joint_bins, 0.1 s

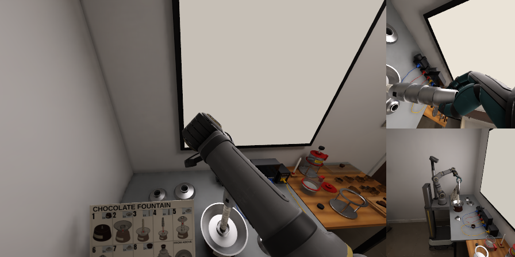R joints -14 -24 12 101 -41 90 26, 324 5 492, -15 -52 -84, 96 -28 0, 28, tips 13 19 104, 18 61 105, 3 60 105. Torso joints 584. Base. Camera 30 154 784, 88 -5 -47, -6 -100 0

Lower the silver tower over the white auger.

128 128 128 128 128 127 128 44 128 128 128 128 128 128 128 128 128 128 128 128 128
